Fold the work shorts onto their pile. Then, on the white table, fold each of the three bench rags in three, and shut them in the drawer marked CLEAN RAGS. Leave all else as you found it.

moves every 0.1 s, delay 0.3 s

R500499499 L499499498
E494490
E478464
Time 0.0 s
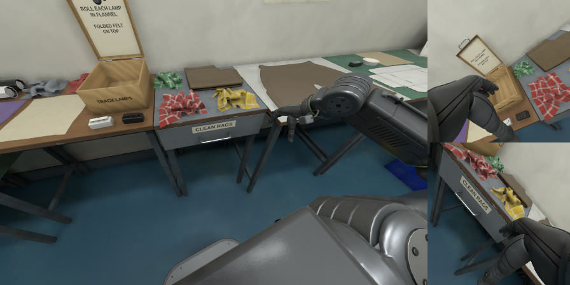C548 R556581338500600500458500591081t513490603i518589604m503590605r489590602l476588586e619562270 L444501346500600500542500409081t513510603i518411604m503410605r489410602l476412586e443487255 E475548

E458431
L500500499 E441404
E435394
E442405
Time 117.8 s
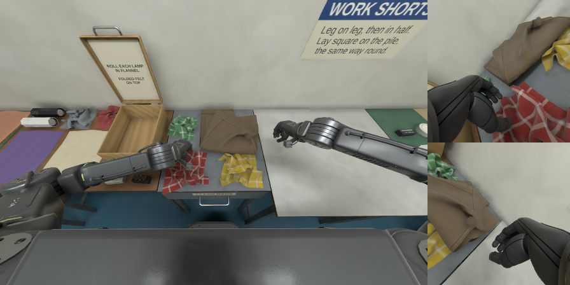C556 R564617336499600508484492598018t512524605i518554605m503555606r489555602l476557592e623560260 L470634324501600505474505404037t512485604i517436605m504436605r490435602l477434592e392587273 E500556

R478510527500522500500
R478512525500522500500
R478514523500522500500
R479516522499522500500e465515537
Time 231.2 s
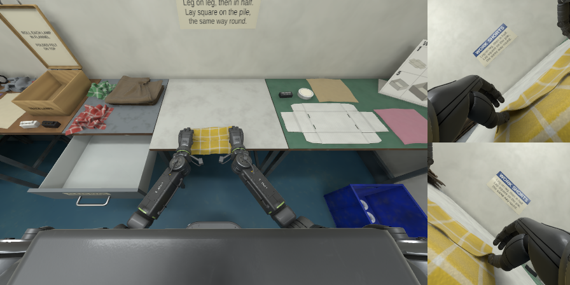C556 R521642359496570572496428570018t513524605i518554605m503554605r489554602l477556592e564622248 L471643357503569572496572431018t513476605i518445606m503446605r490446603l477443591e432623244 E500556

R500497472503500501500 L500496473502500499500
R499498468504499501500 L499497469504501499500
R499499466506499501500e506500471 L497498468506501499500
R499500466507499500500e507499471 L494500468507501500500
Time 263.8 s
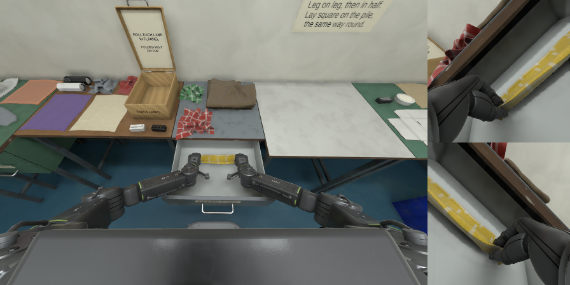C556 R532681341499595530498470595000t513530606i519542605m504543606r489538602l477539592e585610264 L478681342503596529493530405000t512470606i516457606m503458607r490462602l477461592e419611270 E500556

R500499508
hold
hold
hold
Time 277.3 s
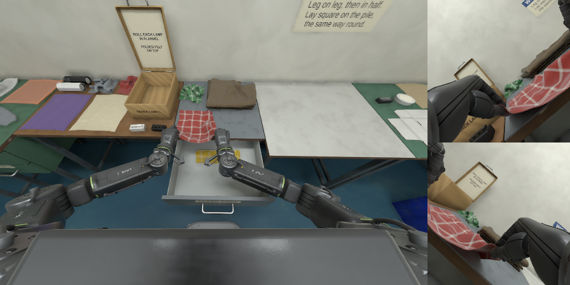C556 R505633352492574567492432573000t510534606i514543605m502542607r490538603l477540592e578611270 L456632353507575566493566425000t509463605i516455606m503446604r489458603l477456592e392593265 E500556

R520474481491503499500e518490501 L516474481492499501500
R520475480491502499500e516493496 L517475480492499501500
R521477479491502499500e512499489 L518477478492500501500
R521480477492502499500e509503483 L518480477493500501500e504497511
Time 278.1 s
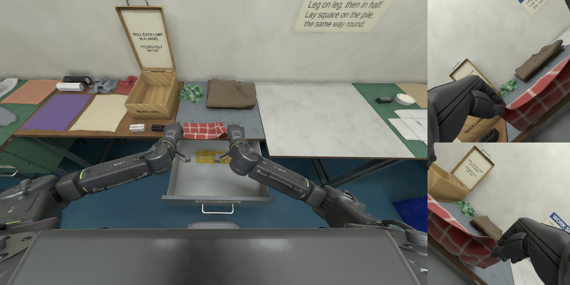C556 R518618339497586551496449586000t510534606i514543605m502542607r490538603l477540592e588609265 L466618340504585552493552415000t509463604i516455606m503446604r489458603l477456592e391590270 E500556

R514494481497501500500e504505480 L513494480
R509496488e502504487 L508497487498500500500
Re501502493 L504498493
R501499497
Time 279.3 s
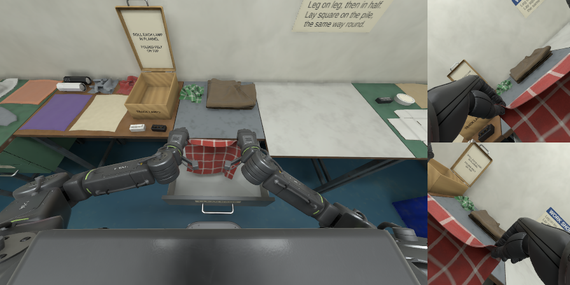C556 R524614330498589546497454589000t510534606i514543605m502542607r490538603l477540592e589611255 L472614331504588547493547412000t509463604i516455606m503446604r489458603l477456592e395592272 E500556

hold
hold
hold
hold
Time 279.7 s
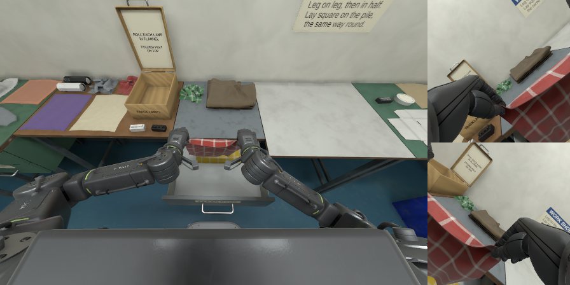C556 R524614330498589546497454589000t510534606i514543605m502542607r490538603l477540592e589611255 L472614331504588547493547412000t509463604i516455606m503446604r489458603l477456592e395592272 E500556

hold
hold
hold
hold
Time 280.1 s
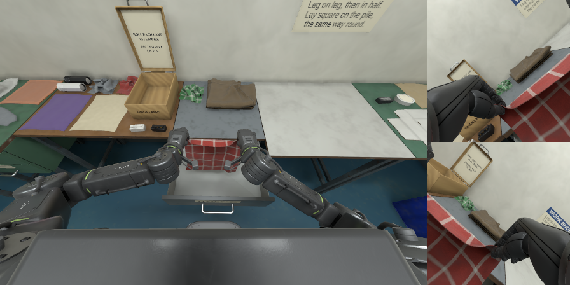C556 R524614330498589546497454589000t510534606i514543605m502542607r490538603l477540592e589611255 L472614331504588547493547412000t509463604i516455606m503446604r489458603l477456592e395592272 E500556

hold
hold
hold
R500496499e500496501 L500496499e502500498
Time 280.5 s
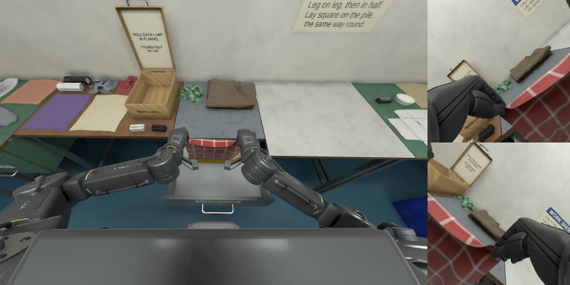C556 R524614330498589546497454589000t510534606i514543605m502542607r490538603l477540592e589611255 L472614331504588547493547412000t509463604i516455606m503446604r489458603l477456592e395592272 E500556

R500489499e500490501 L500490499e502493498
R500480499e500481501 L500480499e501484499
R500472499e499475502 L500471499e501476501
R500466499e499472503 L500466499e501472502
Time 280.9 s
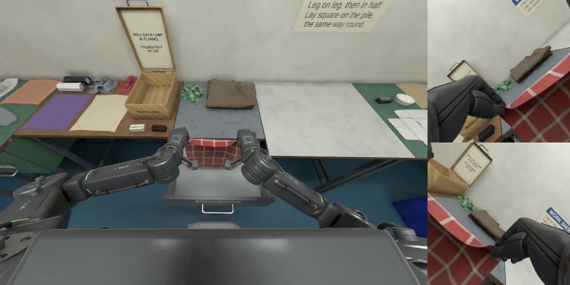C556 R524614330498589546497454589000t510534606i514543605m502542607r490538603l477540592e590611255 L472614331504588547493547412000t509463604i516455606m503446604r489458603l477456592e395593271 E500556

R500467499e499472502 L500467499e501471502
R500469499e499472501 L500469499e501472502
R501472499e500472500 L500472499e501473501
R501473499e500472500 L500472499e501473501
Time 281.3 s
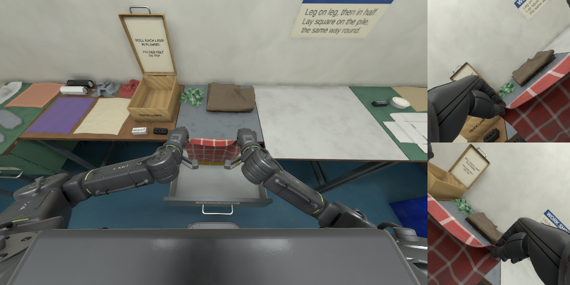C556 R524613330498589546497454589000t510534606i514543605m502542607r490538603l477540592e589611256 L472613331504588547493547412000t509463604i516455606m503446604r489458603l477456592e395592272 E500556

R501473499e500472500 L500473499e501473500
R500474499e500472500 L501474499e501473500
R500478499e501472498 L500478499e501474499
R500485499e501479498 L500485499e501481499
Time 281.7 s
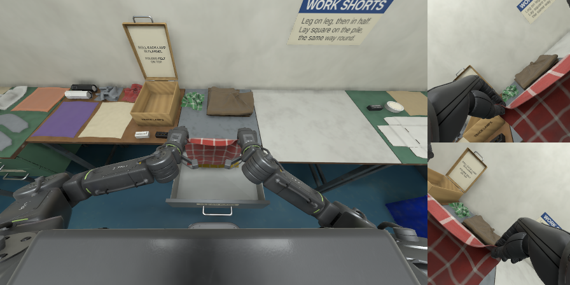C556 R524613330498589546497454589000t510534606i514543605m502542607r490538603l477540592e589611256 L472612331504588547493547412000t509463604i516455606m503446604r489458603l477456592e395592272 E500556

hold
hold
hold
L500499499
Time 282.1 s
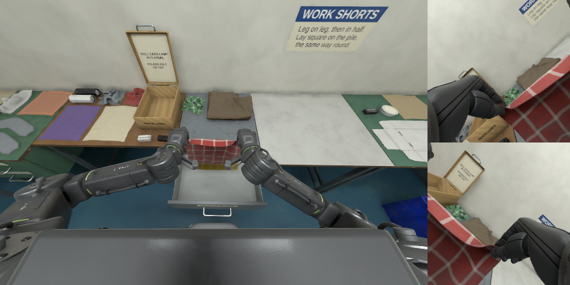C556 R524614330498589546497453588000t510534606i514543605m502542607r490538603l477540592e590611256 L472614331504588547493547412000t509463604i516455606m503446604r489458603l477456592e395593271 E500556

hold
hold
hold
B500499500
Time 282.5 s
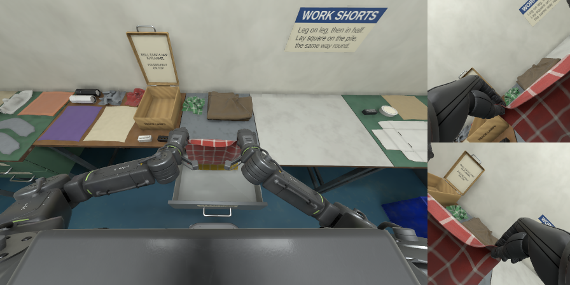C556 R524614330498589546497454589000t510534606i514543605m502542607r490538603l477540592e590611255 L472614331504588547493547412000t509463604i516455606m503446604r489458603l477456592e395593271 E500556

B500495500
B499489499
B499482499
B498474499
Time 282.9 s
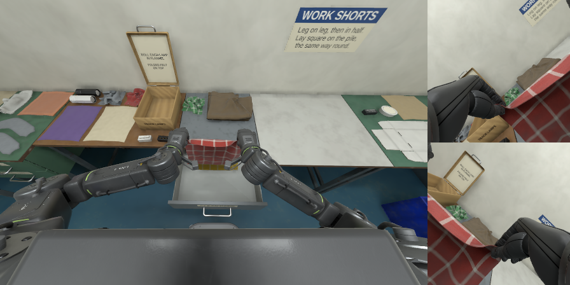C556 R524614330499589546497454589000t510534606i514543605m502542607r490538603l477540592e590611255 L472614331505588547493547412000t509463604i516455606m503446604r489458603l477456592e395593271 E500556

B498467498
B497461498
B497455497
B496450497
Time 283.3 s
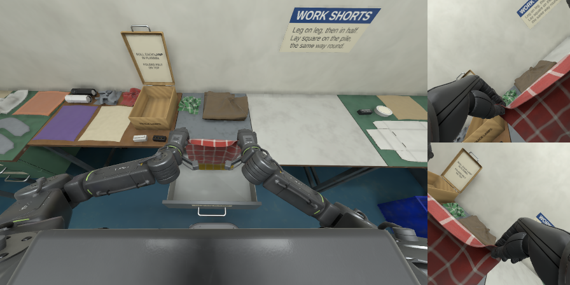C556 R525614330499589546497454589000t510534606i514543605m502542607r490538603l477540592e591611255 L473614331505588547493547412000t509463604i516455606m503446604r489458603l477456592e396593271 E500556

B496445497
B496441497
B495437497
B495435496
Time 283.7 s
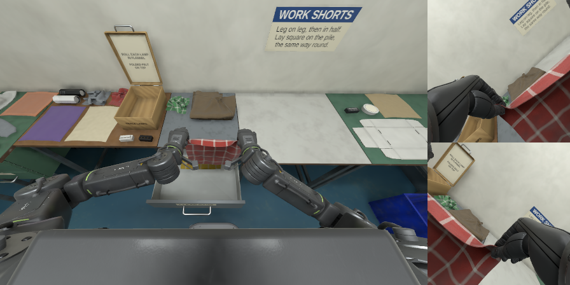C556 R524614330499589546497454589000t510534606i514543605m502542607r490538603l477540592e590611255 L472614331505588547493547412000t509463604i516455606m503446604r489458603l477456592e395593271 E500556

B495432496
B495430496
B495429496
B495430496
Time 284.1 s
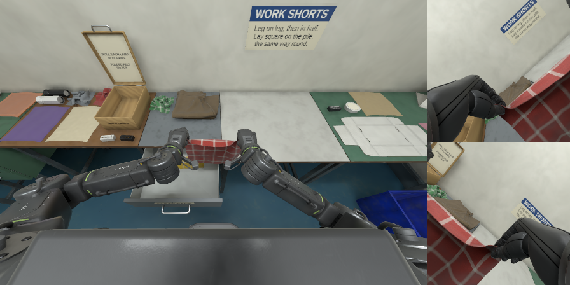C556 R524614330498589546497454589000t510534606i514543605m502542607r490538603l477540592e590611256 L472614331504588547493547412000t509463604i516455606m503446604r489458603l477456592e395593271 E500556

B495430496
B495431496
B495434497
B495437497
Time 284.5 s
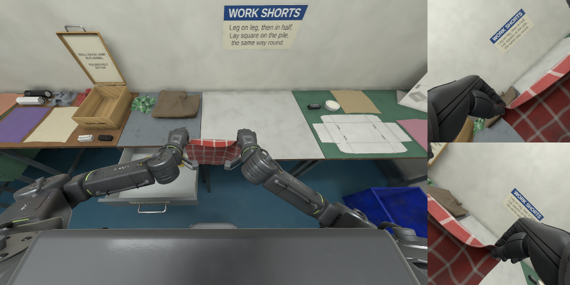C556 R524614330498589546497454589000t510534606i514543605m502542607r490538603l477540592e589611255 L472614331504588547493547412000t509463604i516455606m503446604r489458603l477456592e395593271 E500556

B496440497
B496444497
B496449497
B497454497
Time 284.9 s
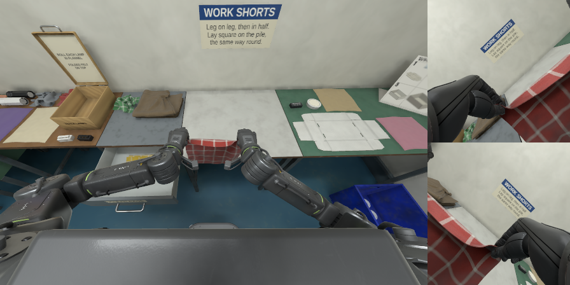C556 R524614330498589546497453588000t510534606i514543605m502542607r490538603l477540592e589611256 L472614331504588547493547412000t509463604i516455606m503446604r489458603l477456592e394593271 E500556

B497460498
B497466498
B498473498
B499480499
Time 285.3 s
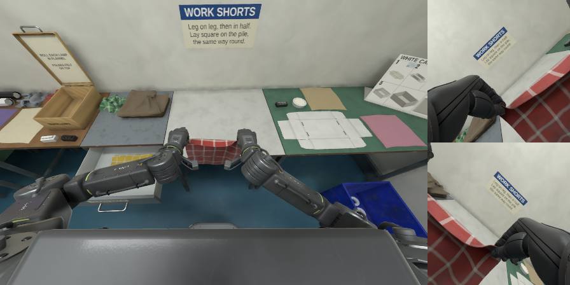C556 R524614330498589546498454589000t510534606i514543605m502542607r490538603l477540592e589611256 L472614331504588547493547412000t509463604i516455606m503446604r489458603l477456592e394593271 E500556

B499487500
hold
hold
hold
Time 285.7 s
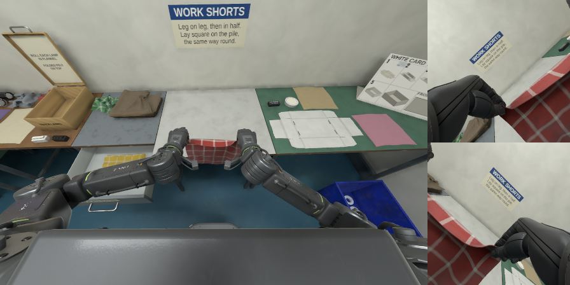C556 R524614330498589546498454589000t510534606i514543605m502542607r490538603l477540592e589611256 L472614331504588547493547412000t509463604i516455606m503446604r489458603l477456592e394593271 E500556

hold
hold
hold
hold
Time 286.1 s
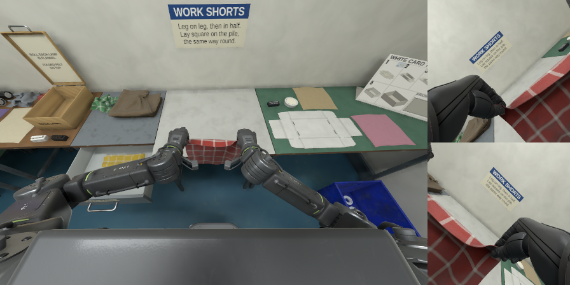C556 R524614330498589546497454589000t510534606i514543605m502542607r490538603l477540592e590611255 L472614331504588547493547412000t509463604i516455606m503446604r489458603l477456592e395593271 E500556

hold
hold
hold
R500500499 L500500499
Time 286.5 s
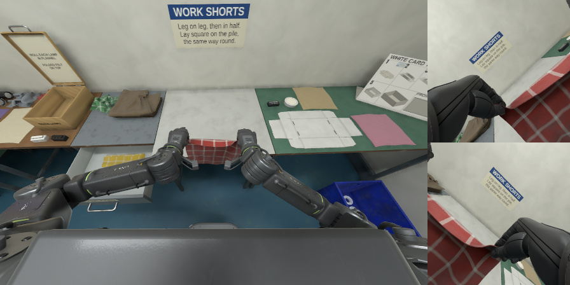C556 R524614330498589546497454589000t510534606i514543605m502542607r490538603l477540592e590611255 L472614331504588547493547412000t509463604i516455606m503446604r489458603l477456592e395593271 E500556

R500504499e500505500 L500504499e500505500
R500512499e500512500 L500512499e500512500
R500521499e500520500 L500521499e500521500
R500529499e501526498 L500530499e500527499
R501532499e500528498 L500532499e500529499
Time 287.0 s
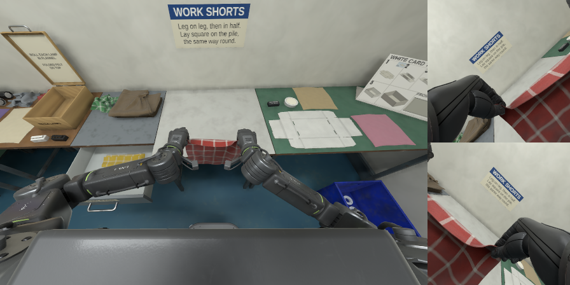C556 R524615330498589546497453588000t510534606i514543605m502542607r490538603l477540592e590612255 L472614331504588547493547412000t509463604i516455606m503446604r489458603l477456592e395593271 E500556

R501531499e500529498 L500531499e500530499
R500530499e500529499 L500529499e500529500
R500528499e500529500 L500528499e500529500
R500528499e500528501 L501528499e500529500
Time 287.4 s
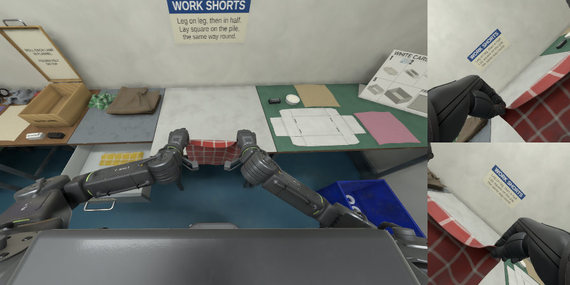C556 R524616330498589546497454589000t510534606i514543605m502542607r490538603l477540592e590612255 L472616331504588547493547412000t509463604i516455606m503446604r489458603l477456592e395594270 E500556

R500527499e500528501 L501527499e500528501
R500524499e500528502 L501524499e500527502
R500518499e499525504 L500518499e500523503
hold
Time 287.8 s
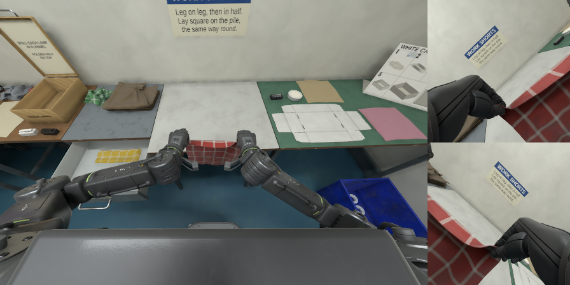C556 R524616330498589546497454589000t510534606i514543605m502542607r490538603l477540592e590612255 L472616331504588547493547412000t509463604i516455606m503446604r489458603l477456592e395595270 E500556

hold
hold
hold
hold
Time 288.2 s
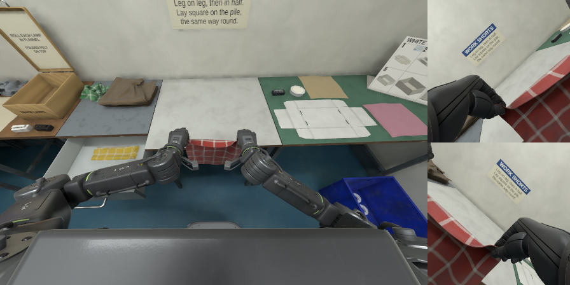C556 R524614330498589546497454588000t510534606i514543605m502542607r490538603l477540592e590611255 L472614331504588547493547412000t509463604i516455606m503446604r489458603l477456592e395593271 E500556

hold
R500502503499500500500 L499502502499500500500
R500505509498499500500e495503500 L498505506498499500500
R500508516497498500500e491505501 L497508513497498500500
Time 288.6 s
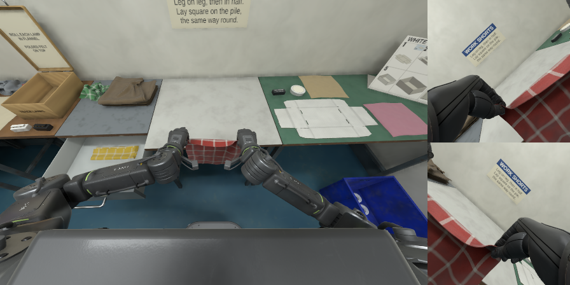C556 R524614330498589546497454588000t510534606i514543605m502542607r490538603l477540592e590611256 L472614331504588547493547412000t509463604i516455606m503446604r489458603l477456592e395593271 E500556

R501511522497498500500 L497511518496497501500
R501513525496498500500 L496513521496497501500
R500514527496498499500 L496514522495497501500
R500514528495498499500 L496514523495497500500
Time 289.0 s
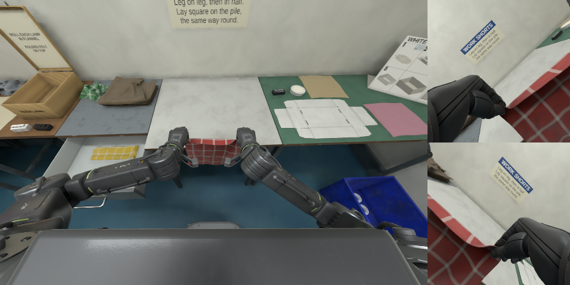C556 R524617334498590544496456590000t510534606i514543605m502542607r490538603l477540592e588612256 L471617334503589545495545411000t509463604i516455606m503446604r489458603l477456592e396593272 E500556

R500513528495497499500 L497513525495497500500t505484494
R500513528495498500500 L498513526495498500500
R500513529495498500500 L498513526495499501500
R500513529495499500500 L498513527494499501500
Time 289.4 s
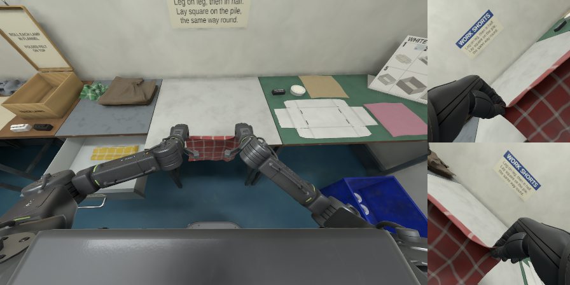C556 R524621343497592539494461592000t510534606i514543605m502542607r490538603l477540592e586611261 L470621342502592539497539408000t509463604i516455606m503446604r489458603l477456592e398593275 E500556

R500513529495500499500 L498512528494500500500e509496515
R500512529495500499500 L498512529494500500500e510495516
R500512529494500499500 L498512529495500500500
R500511529494500500500 L498511530495500500500
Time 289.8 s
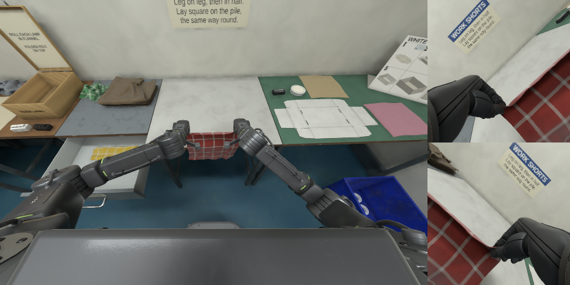C556 R524626352497594534492466594000t510534606i514543606m502542607r490538603l477540592e583610267 L470626350500594533498533406000t508462604i516456606m503446604r489458603l477456592e401593279 E500556

R500511529494500500500 L499510530495500500500
R500510530495500499500 L498510530495500500500
R500509530495500499500 L498509530495500500500
R499508530495500499500 L498508530495500500500
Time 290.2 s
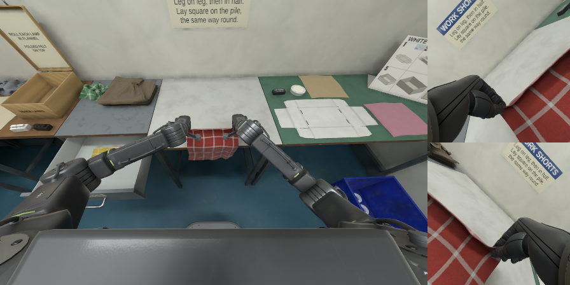C556 R523630361497596527492473596000t510534606i514543606m502542607r490538603l477540592e579608274 L469630360501596527498527404000t508462604i516456606m503446604r489458603l477456592e405592283 E500556

R499508530496501499500 L498508530495500500500
R499507530496501499500 L499507531495500500500
R500506531496500500500 L498507531496500501500
R500506531496500500500e483482526 L499505531496500501500e521490519
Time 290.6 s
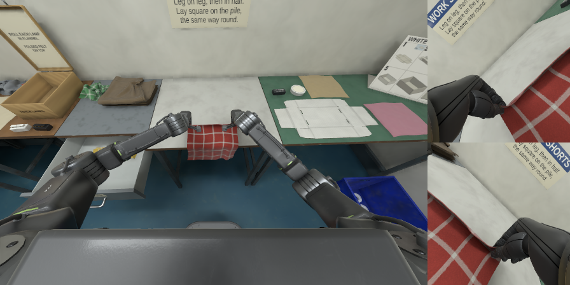C556 R523633371498598521492479597000t510534606i514543606m502542607r490538603l477540592e574606280 L469633369501598522498522402000t508462604i516456606m503446604r489458603l477456592e410591288 E500556

R500505530496500500500 L498505530496500500500
R500504526496500499500 L498504526497499500500
R500502520 L498502520498500500500
L499500512
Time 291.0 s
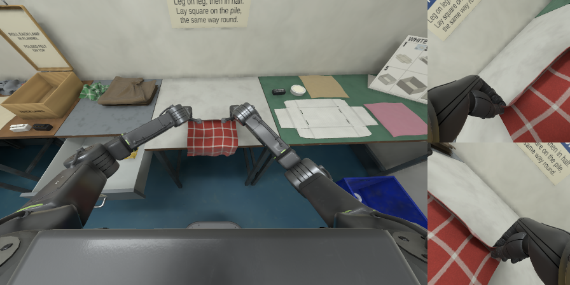C556 R523636381498599517492483598000t510534606i514543606m502542607r490538603l477540592e568601288 L469636379500599516498516401000t508461604i516456606m503446604r489458603l477456592e416588293 E500556

R501500505
hold
hold
hold
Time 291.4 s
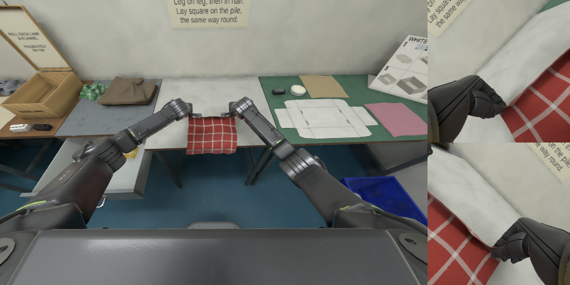C556 R523636386499599514492486599000t510534606i514543606m502542607r490538603l477540592e565598292 L469636384501599514498514401000t508461604i516456606m503446604r489458603l477456592e420587296 E500556

R501499499
hold
hold
hold
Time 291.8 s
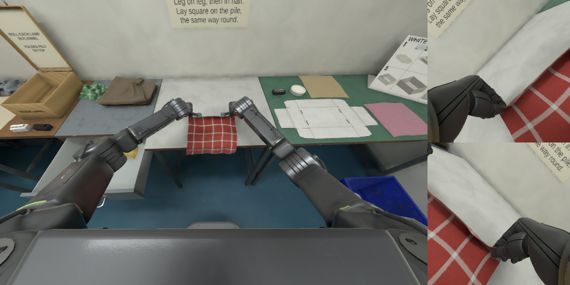C556 R523637386499599514492486599000t510534606i514543606m502542607r490538603l477540592e565597292 L469636385501599514498514401000t508461604i516456606m503446604r489458603l477456592e420587296 E500556

hold
hold
hold
R501499502 L499500501
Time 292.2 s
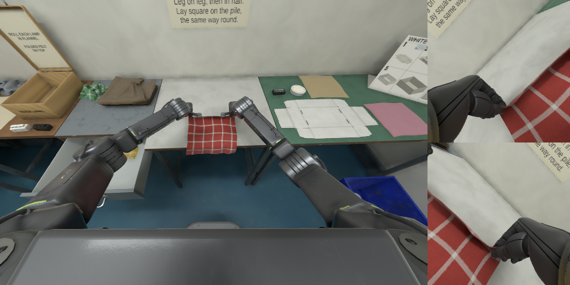C556 R523636386499599514492486599000t510534606i514543606m502542607r490538603l477540592e565598292 L469636385501599514498514401000t508461604i516456606m503446604r489458603l477456592e420587296 E500556

R501500506 L499500504
R500500511 L499501509
R500501514 L499501512499499500500
R500501517 L499501514
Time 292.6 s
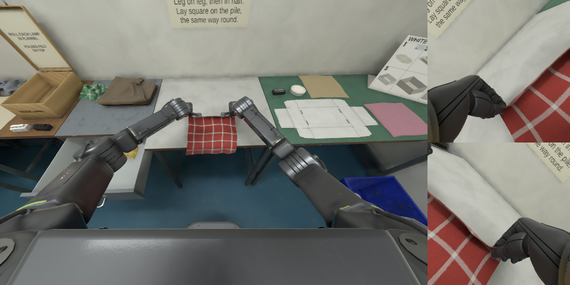C556 R523636387499599514492486599000t510534606i514543606m502542607r490538603l477540592e564597293 L469636385501599514498514401000t508461604i516456606m503446604r489458603l477456592e421587297 E500556

R500500517 L499500514
R501500515 L499500512
R500499511 L499500509
R501499506
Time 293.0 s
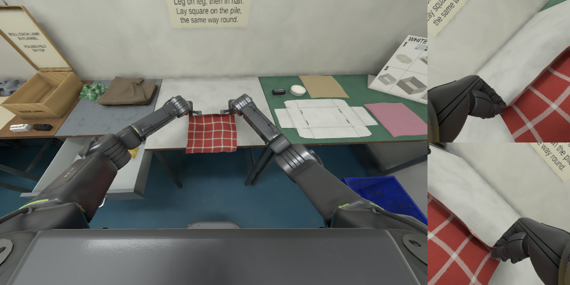C556 R522637392499599514491486599000t510534606i514543606m502542607r490538603l477540592e560594296 L468637389501599513498513401000t508461604i516456606m503446604r489458603l477456592e425586299 E500556

L500499502
hold
hold
hold
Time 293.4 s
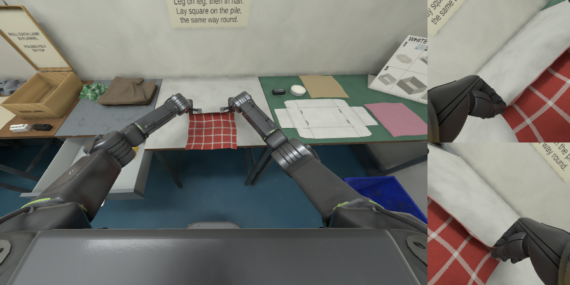C556 R522637395499599514492486599000t510534606i514543606m502542607r490538603l477540592e558592298 L468637392501599513498513401000t508461604i516456606m503446604r489458603l477456592e427585300 E500556

R501497494502500500500 L499497496503500501500
R501495489504500500500 L499495491505500501500
R501493480508500500500 L499492484509500501500
R501492474511500500500 L499491478512500501500
R501494470514500501500 L499493473515500500500
